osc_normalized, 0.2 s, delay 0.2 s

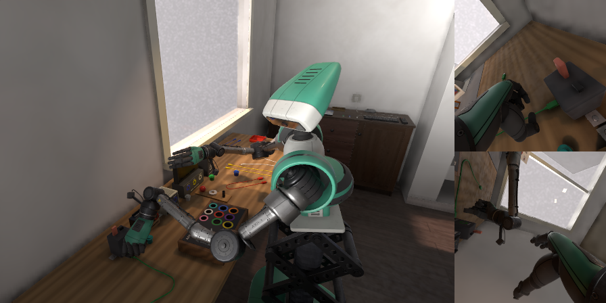R 565 65 278, 90 40 -13, -34 87 35, 96, tips 15 -12 123, 21 106 124, 4 106 125, -13 107 122, -28 104 102. L 609 327 42, 3 -1 -100, -21 -98 1, 11, tips 18 -29 106, 17 -66 108, 6 -43 74, -10 -40 66, -21 -39 59. Base. Camera 131 903 746, 21 -89 -41, -97 -23 0

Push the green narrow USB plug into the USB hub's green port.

[0.000, 0.000, 0.000, 0.000, 0.000, 0.000, -1.00, 0.000, 0.000, 0.000, 0.000, 0.000, 0.000, 0.000, 0.000, 0.000, 0.000, 0.000, 0.000, 0.000, 0.000, 0.000, 0.042, -0.002, -0.053, 0.000, 0.000, 0.020, 0.78, 0.000, 0.000, 0.000, 0.000, 0.000, 0.000, 0.000, 0.000, 0.000, 0.000, 0.000, 0.000, 0.000, 0.000, 0.000, 0.000, 0.000, 0.000]
